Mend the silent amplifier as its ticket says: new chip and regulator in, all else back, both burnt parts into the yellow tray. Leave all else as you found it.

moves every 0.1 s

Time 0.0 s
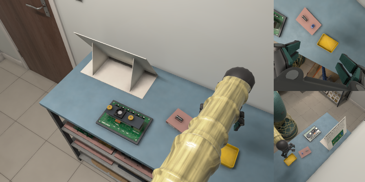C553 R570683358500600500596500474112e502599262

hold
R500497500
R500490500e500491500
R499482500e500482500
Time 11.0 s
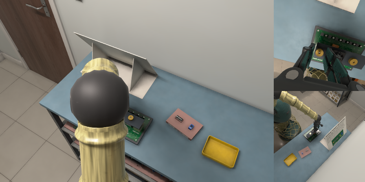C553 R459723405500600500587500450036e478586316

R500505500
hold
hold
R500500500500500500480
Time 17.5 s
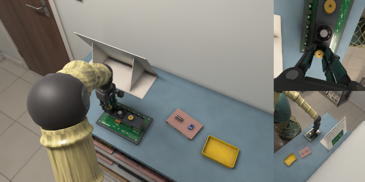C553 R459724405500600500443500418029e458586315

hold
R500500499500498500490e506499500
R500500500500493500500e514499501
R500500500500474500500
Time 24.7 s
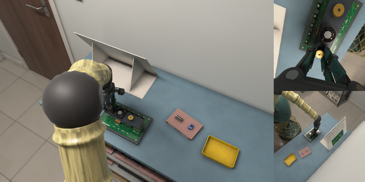C553 R459724405501600500467500405022e466586315

R500499500500447501500e551502506
R500499500500446501500
R500499500500445501500
R499499500499445501500e550511508
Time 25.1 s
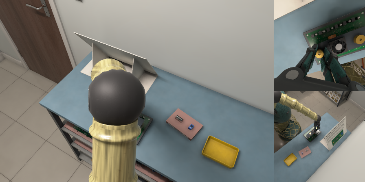C553 R459724405500600500547500412021e486588317

R499499500499446501500
R499499500500445501500e549516509
R499499500500445501500
R499499500499445501500
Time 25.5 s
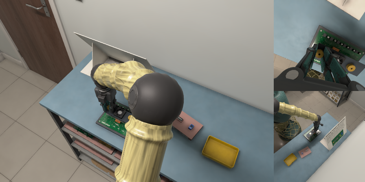C553 R459724405501600500597499476021e506594321

R499499500499446501500e543523509
R499500500500446501500
R499500500500445501500e538526508
R499500500499445501500
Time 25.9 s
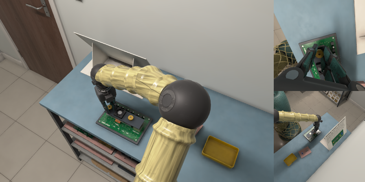C553 R459724405501600500583499555021e523604324

R499500500499446501500
R499500500500445501500e530526508
R499500500500445501500
R499500500499445501500e525527507
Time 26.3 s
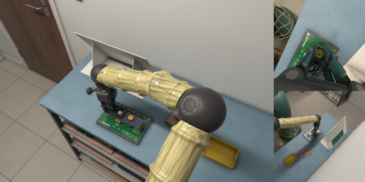C553 R459724405501600500516499599021e535614327

R499500500499446501500
R499500500499446501500e520525507
R499500500500446501500
R499500500500445501500e516524506
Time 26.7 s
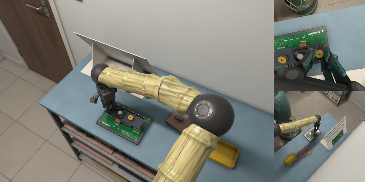C553 R459724405500600500438500578021e543625329

R499500500499446500500
R499500500499447500500e512521505
R499500500500448501500
R499500500500448501500e511520504
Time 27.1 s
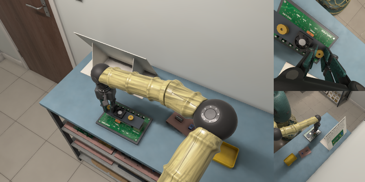C553 R459724405500600500401500510021e549634331

R499500500499448501500
R499501500499449501500e508518504
R499501500500464500500
R499501500500484500500
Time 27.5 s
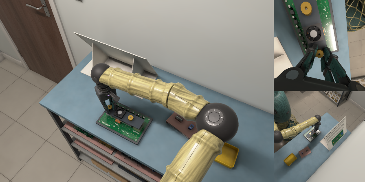C553 R459724405500600500413500451021e552640333

hold
hold
R499500500500509500508
R499500500500520500500e498496499
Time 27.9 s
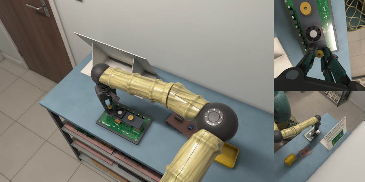C553 R459724405500600500410500457025e552640333

R499500500500535500500
R499500500500547500500e493485497
R499499499501552500500
R500500499501552500500e492482495
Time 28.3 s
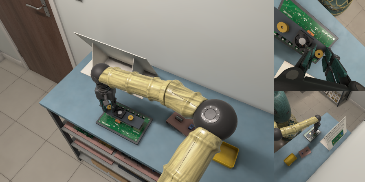C553 R459724405500600500403500525029e549634331

R500500500500553500500
R500500500500552500500e489482496
R500499500500553499500
R500499499500554500500e486479495
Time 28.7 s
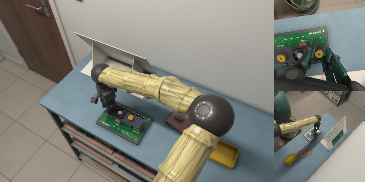C553 R459724405500600500451500587029e544626330

R499499500501554500500
R500500500500555500500e482478494
R499500500500555500500e481478494
R500500500500555499500
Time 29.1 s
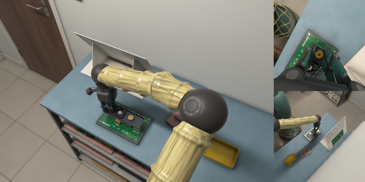C553 R459724405499600500531500595029e536616327

R500499500500555499500e476475493
R499499499500556499500
R500500499500557500500e471475492
R500499500501558500500
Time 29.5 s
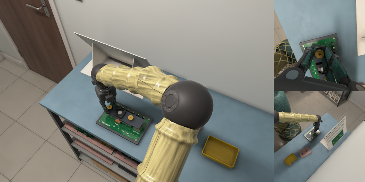C553 R459724405499600500592501539029e524605324

R500499500501558499500e465475491
R500499500500558499500
R500500500500558500500
R500500500500557500500e457480491
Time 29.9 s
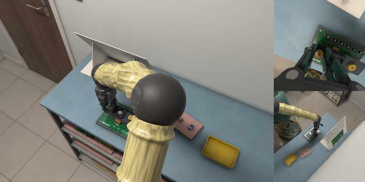C553 R459724405500600500588500453029e507594321

R500499500500557500500
R500499500500558499500e454485492
R500500500500558499500
R499500500500557499500
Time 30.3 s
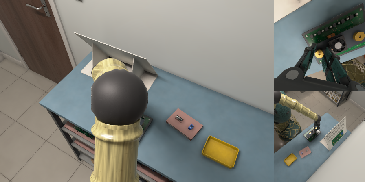C553 R459724405500600500521500402029e487588318

R500500500500557499500e451493492
R500500500501557500500
R500500500501552500500
R500500499500531500500
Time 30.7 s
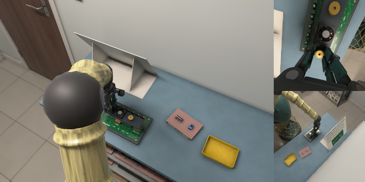C553 R459724405500600500445500416029e466586315

hold
R501500500500501500500
hold
R499499500500499499490
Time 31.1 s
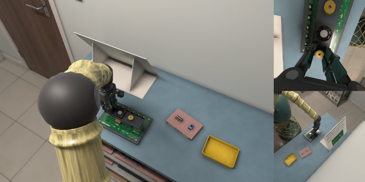C553 R459724405500600500443500418029e464586315

R499500500500497499500
R500500500500491500500e512499502
R500500500500472501500
R500500500499454501500
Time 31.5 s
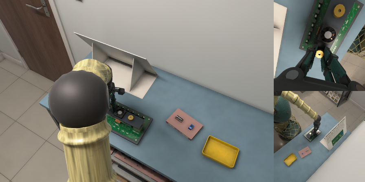C553 R459724405500600500460500408022e469585315

R500500500499447500500e548504507
R500500500500446501500
R500500500500445501500
R500500500499445501500
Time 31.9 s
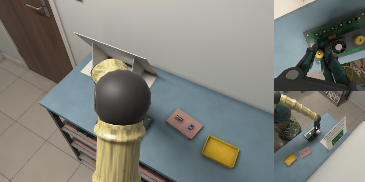C553 R459724405501600500549500413022e488588318

R499500500499445501500e549515509
R499500500499446501500
R500499500500446501500e546520509
R499499500500445501500
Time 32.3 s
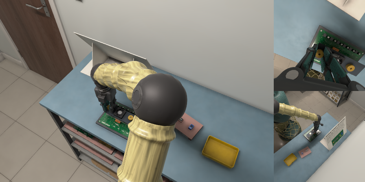C553 R459724405501600500597499478021e508595321

R499500500499445501500
R499500500499446501500e539525509
R499500500500446501500
R500500500500445501500e535527508
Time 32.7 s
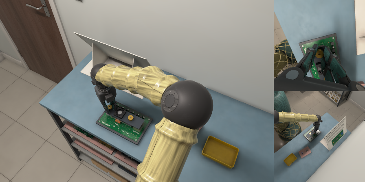C553 R459724405501600501582499557021e524605324

R499500500499445501500
R499500500499446501500e528527508
R499500500500446501500
R499500500500445501500e523526506
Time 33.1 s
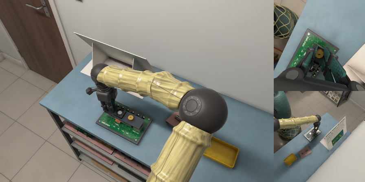C553 R459724405500600500514499599021e536616327

R499500500499445501500
R499500500499446501500e519525507
R499500500500445500500
R499500500500445501500e516523505
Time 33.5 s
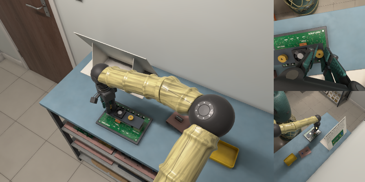C553 R459724405501600500436500577021e544626330

R499500500499447501500
R499500500499447501500e512521505
R499500500500448500500
R499500500500448500500e510519504
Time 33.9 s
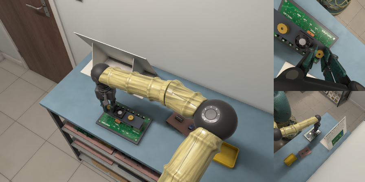C553 R459724405501600500400501508021e549634331

R499500500500448501500
R499500500499450501500e508518504
R499500500500466500500
R499500500500486500500
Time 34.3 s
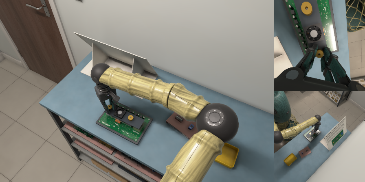C553 R459724405500600500413500450021e552641333

hold
hold
R499500500500509500508
R499500500500520500500e498495499
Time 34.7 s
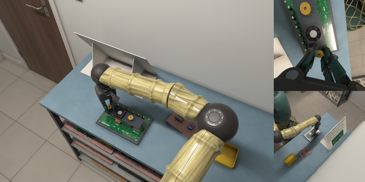C553 R459724405500600500409500458025e552641333

R499500500500534500500
R500500500500546500500e494486496
R500499500501551500500
R500499499500552500500e492483496
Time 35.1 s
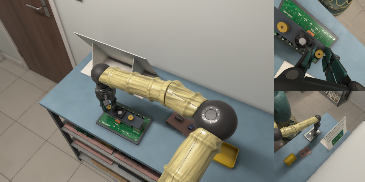C553 R459724405500600500401500515029e549635332

R499499500500553500500
R500500500500553500500e489481496
R499499500501553499500e489481495
R500499499501554500500
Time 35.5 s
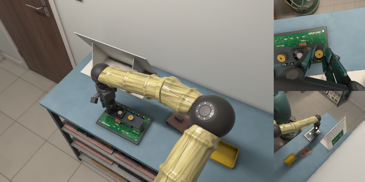C553 R459724405500600500451500587029e545627330

R500500500500555500500e485478494
R499499500500554500500
R499499500500554500500e481477494
R500499499500555499500
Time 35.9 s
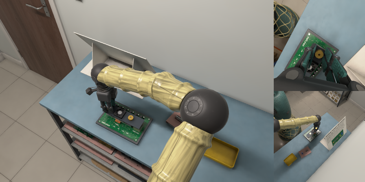C553 R459724405500600500531500595029e537617327

R501500500500556499500e477476493
R499500500500557500500
R499500500500556500500e472475492
R500499500500557499500
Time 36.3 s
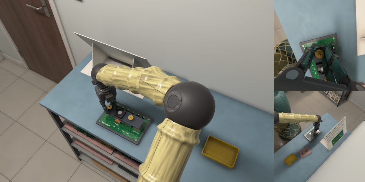C553 R459724405500600500592500539029e526606324

R500499500500558499500e466475491
R499499500501558499500
R500500500501557500500e461477491
R500499499500557500500
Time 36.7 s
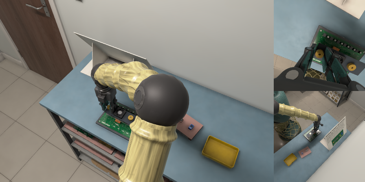C553 R459724405500600500589500454029e509595321

R500499500500558500500e457482491
R500500500500558499500
R500500500500557499500e453487492
R500499500500557499500
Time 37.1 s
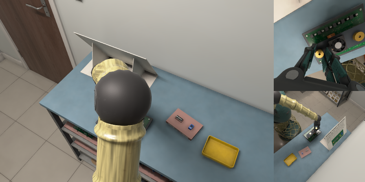C553 R459724405500600500532500405029e489588318

R500500500500557500500e452491493
R499500500501557500500e452494493
R500500500500552499500
R500500499500531499500
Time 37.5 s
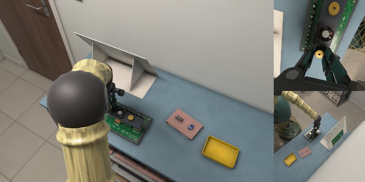C553 R459724405500600500445500416029e468586315

R500500500500510500500
hold
hold
R499499500500497500490
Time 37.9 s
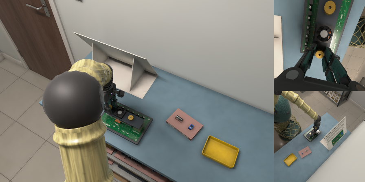C553 R459724405500600500443500418029e466586315

R499499499500492500500
R500500499500474500500e524500502
R500500500500455500500
R500500500500447500500e548504507
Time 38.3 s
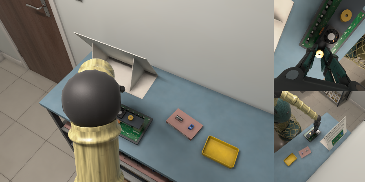C553 R459723405500600500487500401022e475586316

R500500500500445501500
R500500500499445501500
R500500500499445501500e548513508
R499500500499445501500
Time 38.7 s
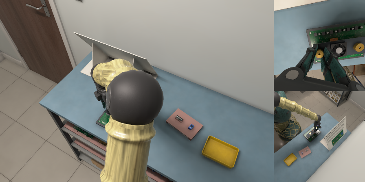C553 R459723405501600500565500424021e495590319

R499500500500446501500e547518509
R499500500500446501500
R499500500499445501500
R499500500499445501500e542525509
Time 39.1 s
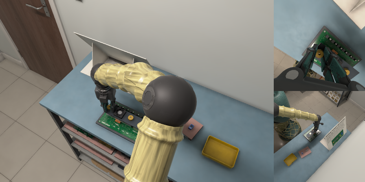C553 R459723405501600500600499497021e513597322

R499500500500446501500
R499500500500446501500e536526508
R499500500499445501500
R499500500499445501500
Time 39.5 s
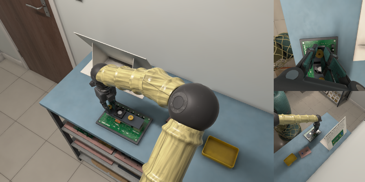C553 R459723405501600500570500571021e528608325

R499500500500446501500e527527508
R499500500500446501500
R499500500499445501500e523526507
R499500500499445501500
